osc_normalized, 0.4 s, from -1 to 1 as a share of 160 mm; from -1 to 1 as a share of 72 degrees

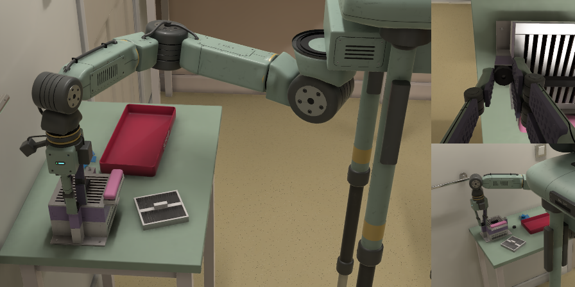R 711 211 840, 0 0 -100, 2 -100 0, 20. Base. Camera 328 1284 1690, 8 -84 -54, -100 -9 0

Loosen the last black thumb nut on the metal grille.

[0.001, -0.005, 0.001, 0.001, 0.000, 0.618, 0.48, 0.000, 0.000, 0.000]
